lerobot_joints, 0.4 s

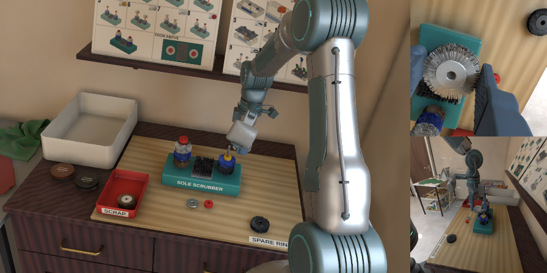R joints -10 31 104 0 46 -73, 561 97 202, 0 0 -100, -99 11 0, 56. Torso joints 330. Camera -409 270 855, 84 -5 -54, 1 -99 11
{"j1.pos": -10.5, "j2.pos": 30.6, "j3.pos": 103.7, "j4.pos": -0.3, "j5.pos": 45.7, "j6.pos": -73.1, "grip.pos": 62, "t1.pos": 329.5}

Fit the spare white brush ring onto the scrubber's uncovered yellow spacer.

{"j1.pos": -13.1, "j2.pos": 35.1, "j3.pos": 95.7, "j4.pos": -0.1, "j5.pos": 48.8, "j6.pos": -70.7, "grip.pos": 52, "t1.pos": 329.5}
